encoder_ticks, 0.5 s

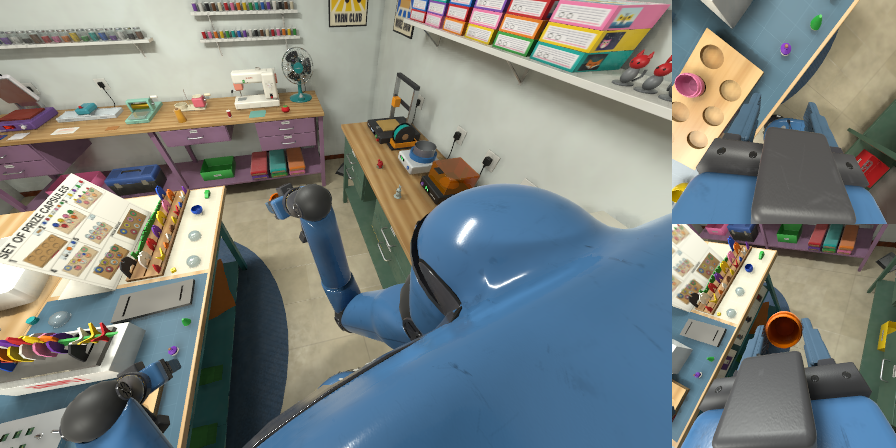R joints 3 18 141 2 -104 -1, 555 -228 1189, 81 0 -58, 0 -100 0, 49. L joints 3 -8 135 1 -103 -2, 434 230 966, 41 0 -91, 0 -100 0, 63. Torso joints 707. Base. Head -40 49. Camera 89 -49 1630, 51 -43 -75, -64 -77 0
2077,2247,3655,2071,861,2037,49,2081,1962,3586,2060,871,2022,63,707,0,0,2048,1592,2602

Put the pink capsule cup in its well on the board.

2079,2247,3654,2073,862,2036,47,2079,1962,3585,2059,870,2023,63,707,-25,43,1983,1592,2602
